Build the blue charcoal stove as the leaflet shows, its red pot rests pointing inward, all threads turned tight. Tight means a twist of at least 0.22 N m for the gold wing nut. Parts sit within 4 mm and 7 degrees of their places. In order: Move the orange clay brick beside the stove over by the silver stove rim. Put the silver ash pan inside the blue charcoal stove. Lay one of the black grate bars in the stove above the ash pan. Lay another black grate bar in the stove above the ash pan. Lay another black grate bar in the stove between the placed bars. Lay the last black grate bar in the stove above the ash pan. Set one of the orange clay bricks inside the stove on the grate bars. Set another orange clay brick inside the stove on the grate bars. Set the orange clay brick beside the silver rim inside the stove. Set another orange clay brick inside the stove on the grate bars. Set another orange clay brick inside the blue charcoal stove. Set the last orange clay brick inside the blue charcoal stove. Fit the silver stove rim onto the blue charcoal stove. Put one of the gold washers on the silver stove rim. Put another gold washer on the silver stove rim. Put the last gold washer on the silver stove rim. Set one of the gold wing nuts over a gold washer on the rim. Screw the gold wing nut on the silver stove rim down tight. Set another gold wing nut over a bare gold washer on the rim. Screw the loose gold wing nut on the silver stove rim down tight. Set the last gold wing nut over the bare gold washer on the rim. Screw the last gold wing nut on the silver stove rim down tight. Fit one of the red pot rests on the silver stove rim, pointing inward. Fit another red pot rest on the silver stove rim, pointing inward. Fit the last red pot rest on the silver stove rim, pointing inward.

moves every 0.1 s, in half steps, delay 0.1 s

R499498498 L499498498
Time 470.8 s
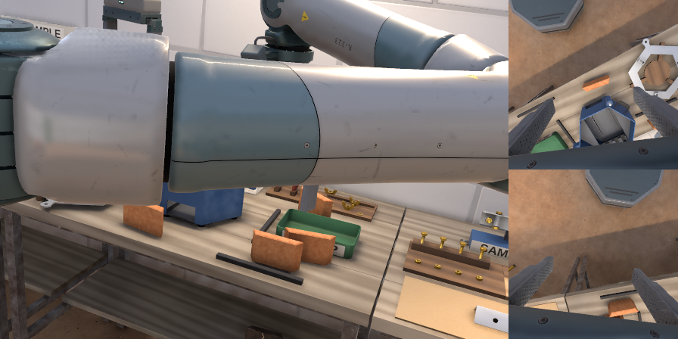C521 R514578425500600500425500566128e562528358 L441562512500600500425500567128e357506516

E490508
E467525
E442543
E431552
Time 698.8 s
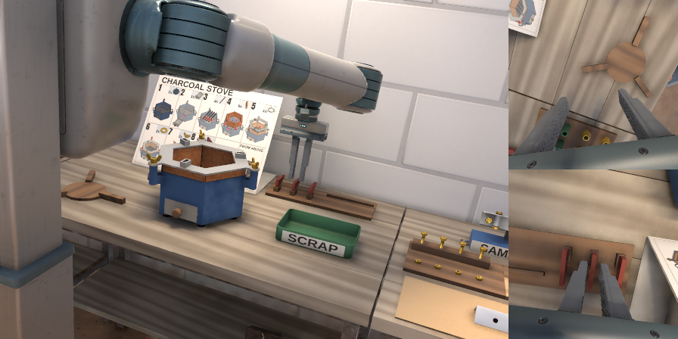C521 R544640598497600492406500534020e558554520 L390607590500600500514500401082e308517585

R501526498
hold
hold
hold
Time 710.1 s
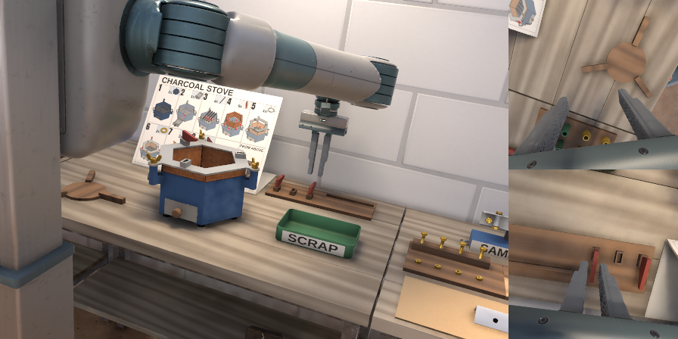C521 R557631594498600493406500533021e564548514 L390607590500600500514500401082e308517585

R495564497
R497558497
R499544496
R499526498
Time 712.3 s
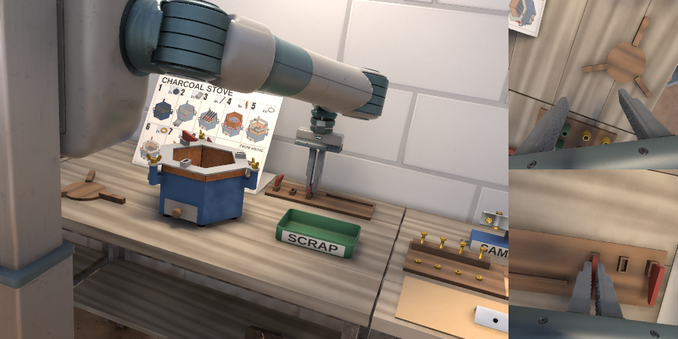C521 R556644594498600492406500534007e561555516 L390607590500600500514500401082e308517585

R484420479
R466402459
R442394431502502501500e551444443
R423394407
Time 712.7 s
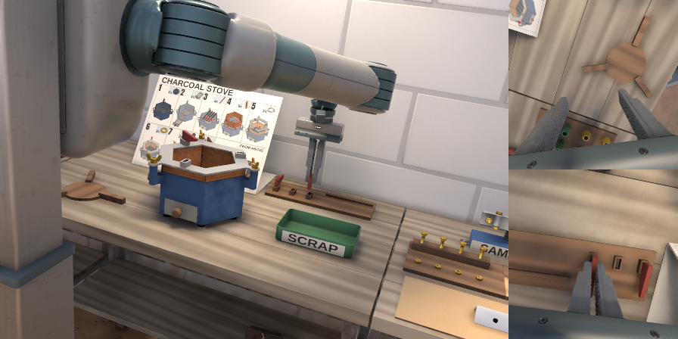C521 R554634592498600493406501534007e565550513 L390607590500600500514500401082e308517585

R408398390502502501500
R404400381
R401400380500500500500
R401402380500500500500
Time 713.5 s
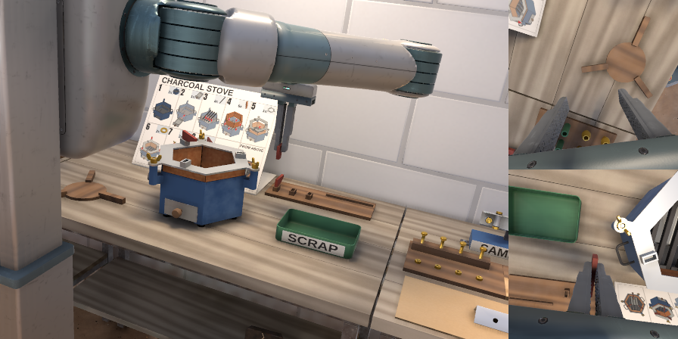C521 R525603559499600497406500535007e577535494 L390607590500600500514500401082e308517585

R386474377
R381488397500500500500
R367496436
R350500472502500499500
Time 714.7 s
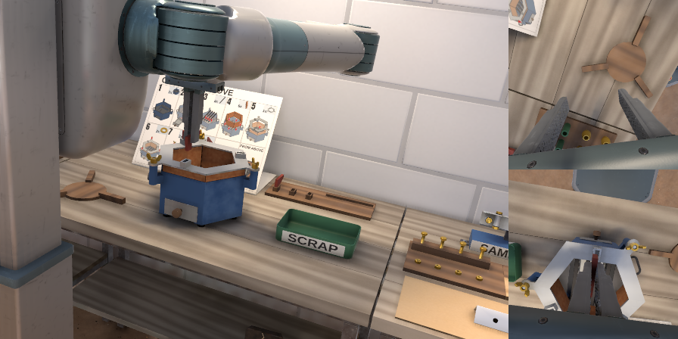C521 R471598541500600500407500537007e555534527 L389607590500600500514500401082e308517585

hold
hold
R500504500497500505500
R498512501497500511500
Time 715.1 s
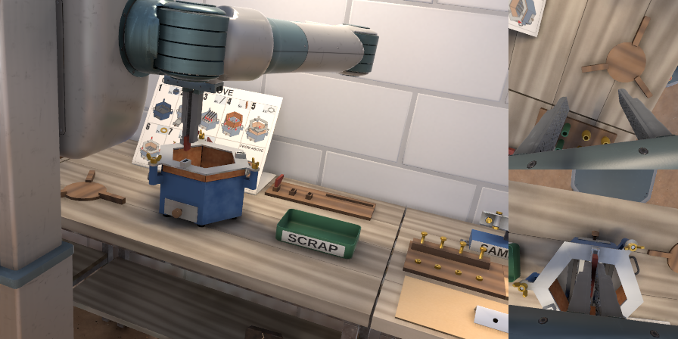C521 R471599541500600500407500536007e555534528 L390607590500600500514500401082e308517585

R500522500495502518500
R500526500494502522500
R502526499494502524500
R501522498495502520500
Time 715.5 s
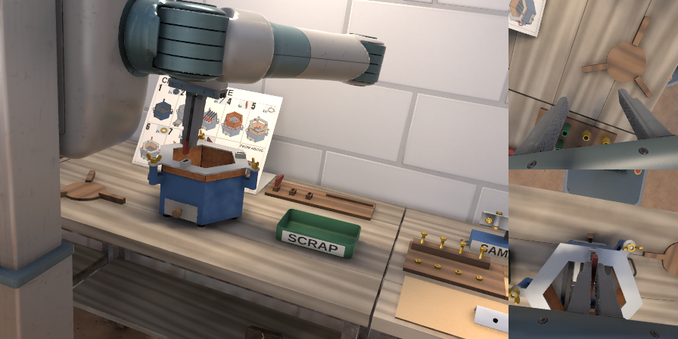C521 R471602541491599496407493537007e558538524 L390607590500600500514500401082e308517585

R501518498497500513500
R501514498
hold
R501506498
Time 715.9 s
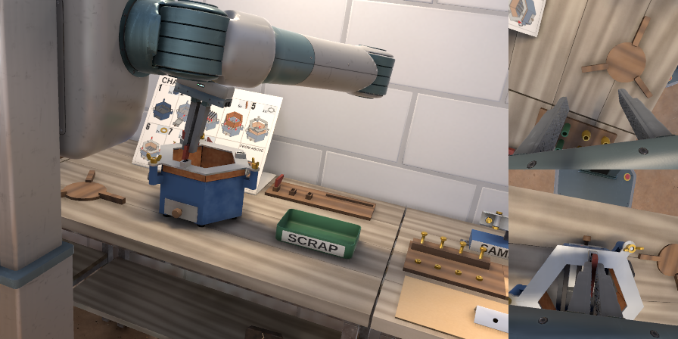C521 R471605541483598495408486538007e562544518 L390607590500600500514500401082e308517585

R503502497
R505502497
R504500499499500498500
R504500499501500496500
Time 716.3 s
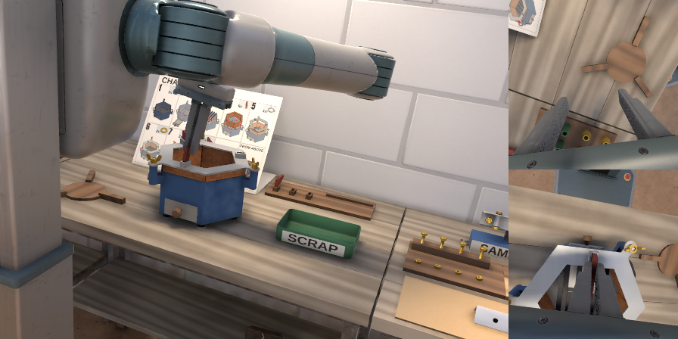C521 R471606541483598495408486538007e563544517 L390607590500600500514500401082e308517585

R500502500503500489500
R498502499504500484500
R498502499505500486500
hold
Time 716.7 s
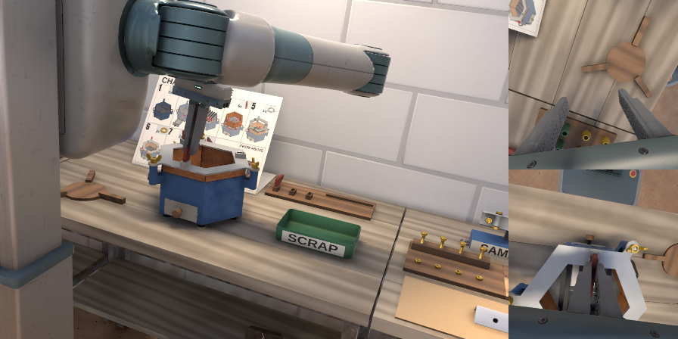C521 R471606541489599496408491537007e561543520 L390607590500600500514500401082e308517585

hold
hold
R501498498502500499500
hold
hold
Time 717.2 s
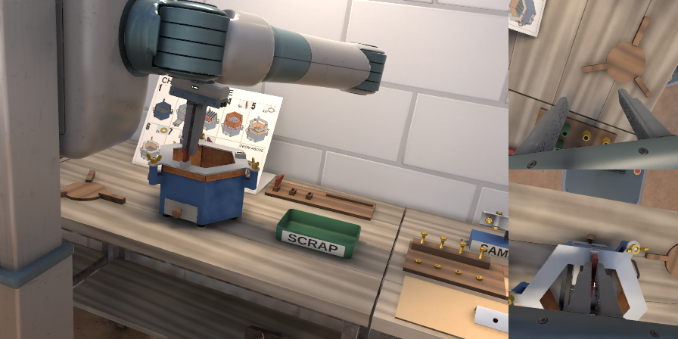C521 R471606541491600496408493537007e559543522 L390607590500600500514500401082e308517585

R499504498502500491500
R499508498504500484500
R498512499506498484500
R498514499505498488500
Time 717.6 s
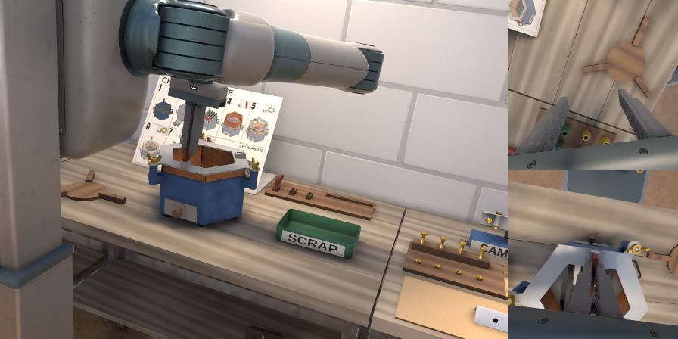C521 R471607541496600498407497537007e556542526 L390607590500600500514500401082e308517585

hold
R501506498501500498500
hold
hold
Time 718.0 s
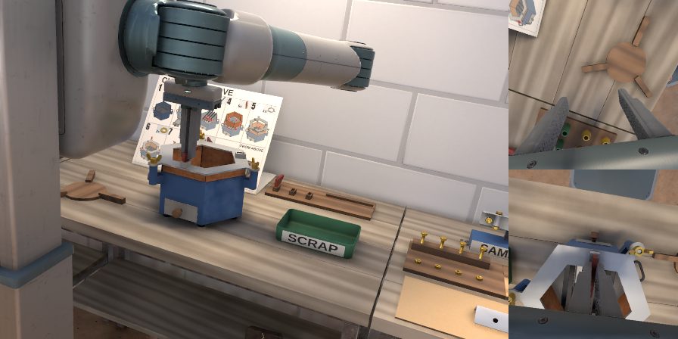C521 R471609541499600499407500537007e554543527 L390607590500600500514500401082e308517585

hold
R501500498500500500511
hold
hold
hold
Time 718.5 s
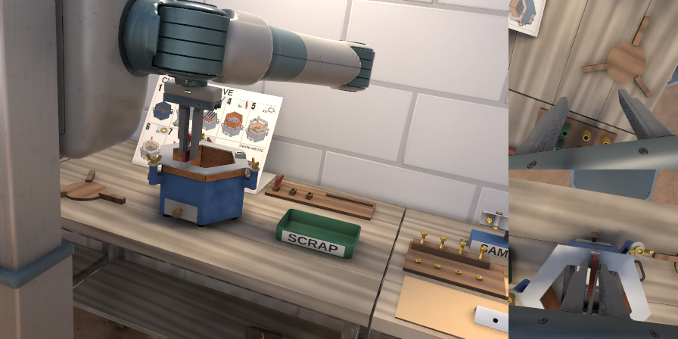C521 R471609541499600499407500537018e554543527 L390607590500600500514500401082e308517585

R499484498
R499460498e499468504
R504440501502506499500e501448504
R514432507502516499500e507446496
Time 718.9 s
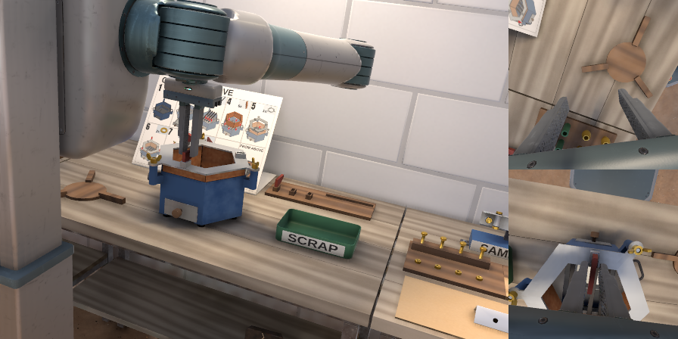C521 R471605541500600499407500537018e554539528 L390607590500600500514500401082e308517585

R529442515502534499500e520456482
R547460529502556499500
R562480539504576499500
R575494546506590498500
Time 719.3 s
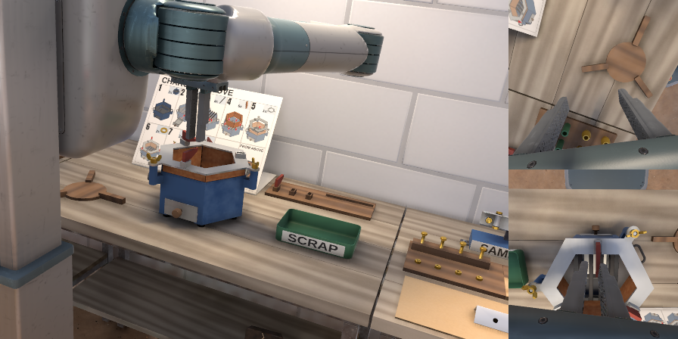C521 R477598545500600500419500559018e559533524 L389607590500600500514500401082e308517585

R580502551506598500500
R585508554506600500500
R585510554506602500500
R585512556509602502500e535504451
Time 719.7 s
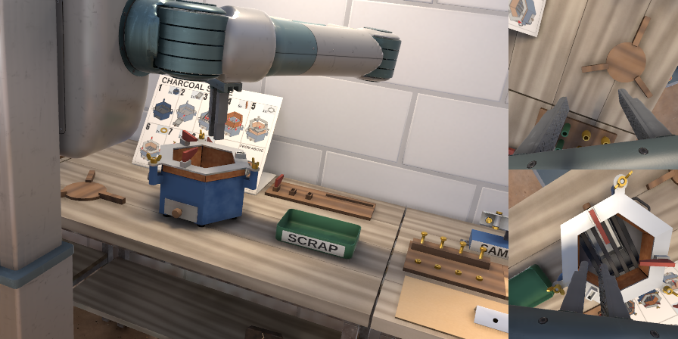C521 R489598554501600503460498592018e565534515 L390607590500600500514500401082e308517585

R585514554509602502500e531506454
R585514556509602502500
R587514553509602504500
R585514554509602504500
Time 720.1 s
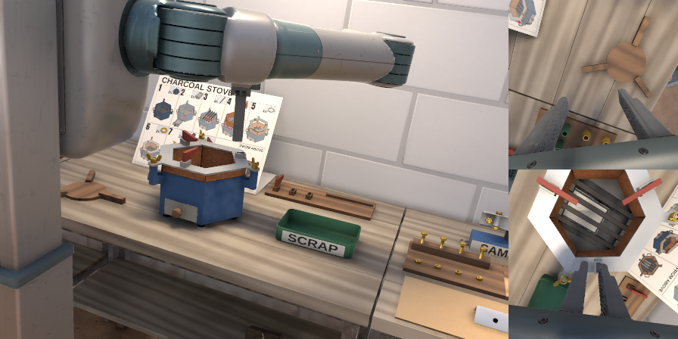C521 R501600561502600506508494600018e569535510 L390607590500600500514500401082e308517585

R585518554510602506500
R585526554510602506500
R585538556510602508500
R584548556510602508500
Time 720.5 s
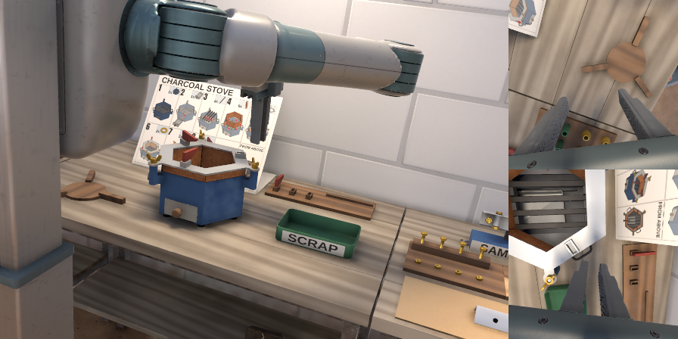C521 R514604570503600509559491580018e572538504 L390607590500600500514500401082e308517585

R577558562510602508500e500536492
R564562576511600510500e489536511
R549564588511600510500
R537564600513600509500
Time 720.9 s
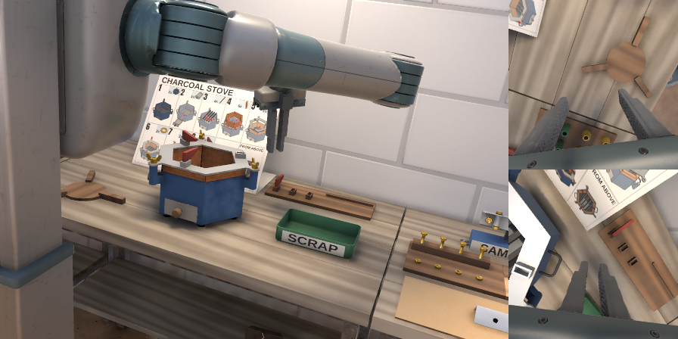C521 R526613580504599512593492537018e572543502 L390607590500600500514500401082e308517585

R531564599511596510500
R526562597511588510500
R521560579511574510500
R513556557508552506500
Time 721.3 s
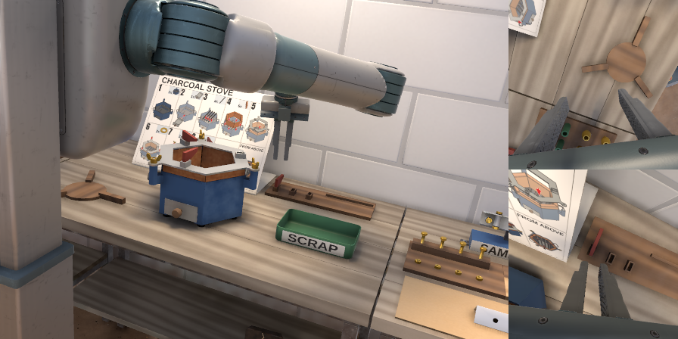C521 R531623596505599514599497486018e567550509 L390607590500600500514500401082e308517585

R509546533507532502500
R502528516504516501500
hold
hold
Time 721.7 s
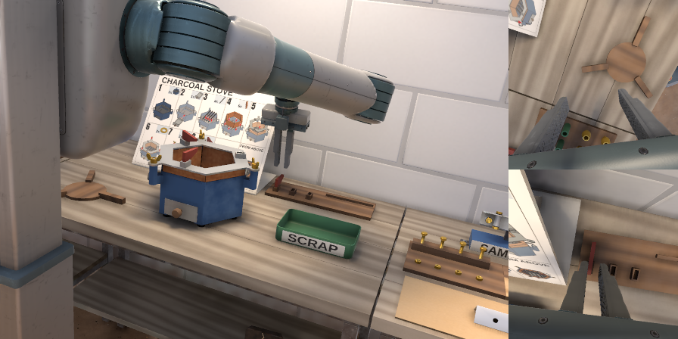C521 R533630602506599516595499468018e563555513 L390607590500600500514500401082e308517585

hold
hold
R498502501508500498503
R498504501515500494500
R498508501524500489500
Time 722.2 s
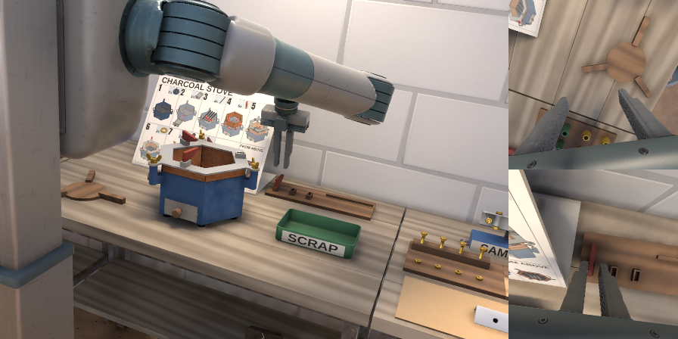C521 R533630602507598518594500467021e563556513 L390607590500600500514500401082e308517585

R498510499530502488500
R496516499532502487500
R496520501528502490500
R496536501519500493500
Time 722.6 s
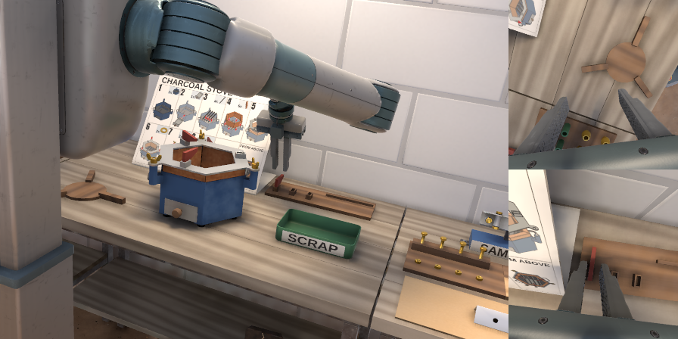C521 R532633602514593534594498466021e566560507 L390607590500600500514500401082e308517585

R498550501
R498552499
R499544498
R499526498
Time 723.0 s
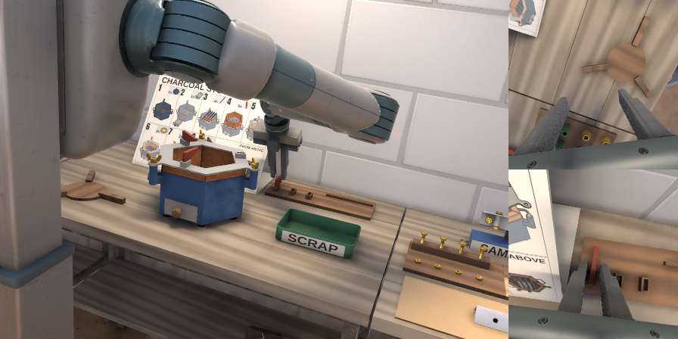C521 R532640603515591538594498466021e565564505 L390607590500600500514500401082e308517585

hold
R501504498
hold
hold
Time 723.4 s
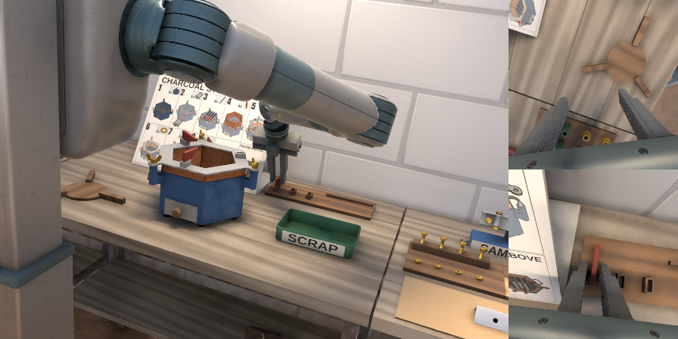C521 R532642603515591538594498466021e565566505 L390607590500600500514500401082e308517585

hold
R499498498500500500479
hold
hold
